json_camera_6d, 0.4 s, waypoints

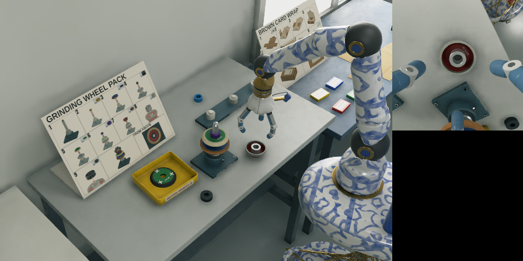R 211 -12 1718, -1 73 68, -31 65 -70, 86, tips 0 -51 147, 45 26 147, -44 25 147. Base. Camera 2140, 0 -73 -68
{"arm": {"position": [0.211, -0.012, 1.718], "rotation": [0.952, 0.214, -0.219, -0.306, 0.648, -0.698], "gripper": 0.086, "thumb": [0.000, -0.051, 0.147], "index": [0.045, 0.026, 0.147], "middle": [-0.044, 0.025, 0.147]}, "base": [0.000, 0.000, 0.000]}

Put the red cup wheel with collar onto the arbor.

{"arm": {"position": [0.211, 0.040, 1.767], "rotation": [0.952, 0.214, -0.220, -0.307, 0.650, -0.695], "gripper": 0.087, "thumb": [0.000, -0.052, 0.147], "index": [0.045, 0.026, 0.147], "middle": [-0.044, 0.026, 0.146]}, "base": [0.000, 0.000, 0.000]}
